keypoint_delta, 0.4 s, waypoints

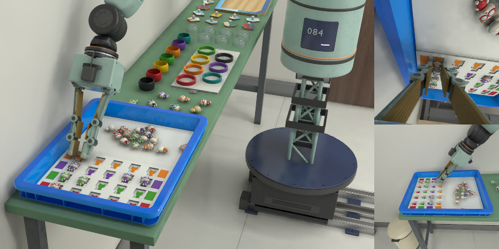R -253 805 1219, -18 79 -59, 96 0 -28, 21. Camera 847, 1 51 86, 100 -3 0

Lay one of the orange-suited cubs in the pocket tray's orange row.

R500500500489501503511501497
